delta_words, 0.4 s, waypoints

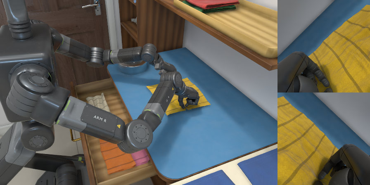R 210 696 795, 3 100 2, 90 -3 44, 1, tips 16 30 122, 18 49 121, 6 44 73, -10 40 64, -21 39 58. L 148 696 986, 4 100 0, -98 4 -19, 0, tips 16 -31 122, 18 -48 121, 6 -43 73, -9 -40 64, -21 -39 58. Base. Camera 1470, -2 61 79, 100 3 0

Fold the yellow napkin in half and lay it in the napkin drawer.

R right 1 down 1 away 1 tipaway 0 close 1t502522493i502489494m500500499r500500499l501500499 L down 1 tipaway 0t503469487i505524487m500500497r500500498l500500498
